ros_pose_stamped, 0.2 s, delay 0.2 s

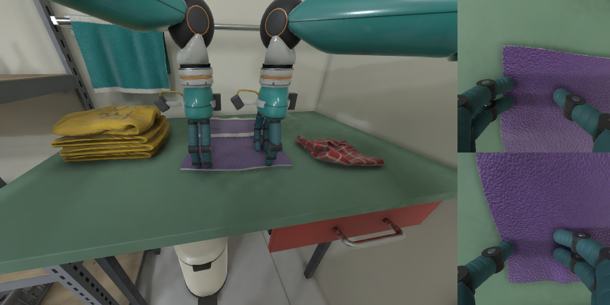R 518 -88 879, 1 0 -100, 100 5 1, 44, tips 0 -31 146, 12 30 146, -12 30 147. L 506 55 879, -1 -1 -100, 100 3 -1, 44, tips 0 31 145, 12 -30 147, -12 -30 146. Base. Head 0 30. Camera 198 0 1062, 87 0 -50, 0 -100 0
right_pose: {position: {x: 0.5178, y: -0.0880, z: 0.8787}, orientation: {x: 0.688, y: 0.726, z: 0.002, w: 0.002}}
right_gripper: {position: 0.0436}
right_thumb: {thumb_x: 0.0000, thumb_y: -0.0309, thumb_z: 0.1457}
right_index: {index_x: 0.0115, index_y: 0.0298, index_z: 0.1465}
right_middle: {middle_x: -0.0115, middle_y: 0.0297, middle_z: 0.1466}
left_pose: {position: {x: 0.5064, y: 0.0550, z: 0.8790}, orientation: {x: 0.695, y: 0.719, z: -0.010, w: 0.001}}
left_gripper: {position: 0.0437}
left_thumb: {thumb_x: 0.0000, thumb_y: 0.0308, thumb_z: 0.1454}
left_index: {index_x: 0.0115, index_y: -0.0301, index_z: 0.1466}
left_middle: {middle_x: -0.0115, middle_y: -0.0301, middle_z: 0.1463}
base: {forward: 0.0000, left: 0.0000, turn_left: 0.000}
head: {pan: -0.001, tilt: 0.524}

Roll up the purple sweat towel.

right_pose: {position: {x: 0.5207, y: -0.0880, z: 0.8757}, orientation: {x: 0.688, y: 0.725, z: 0.000, w: 0.000}}
right_gripper: {position: 0.0313}
right_thumb: {thumb_x: 0.0000, thumb_y: -0.0235, thumb_z: 0.1458}
right_index: {index_x: 0.0115, index_y: 0.0248, index_z: 0.1465}
right_middle: {middle_x: -0.0115, middle_y: 0.0236, middle_z: 0.1466}
left_pose: {position: {x: 0.5102, y: 0.0550, z: 0.8760}, orientation: {x: 0.695, y: 0.719, z: -0.007, w: 0.004}}
left_gripper: {position: 0.0329}
left_thumb: {thumb_x: 0.0000, thumb_y: 0.0246, thumb_z: 0.1454}
left_index: {index_x: 0.0115, index_y: -0.0240, index_z: 0.1466}
left_middle: {middle_x: -0.0115, middle_y: -0.0247, middle_z: 0.1462}
base: {forward: 0.0002, left: 0.0000, turn_left: 0.000}
head: {pan: -0.003, tilt: 0.523}
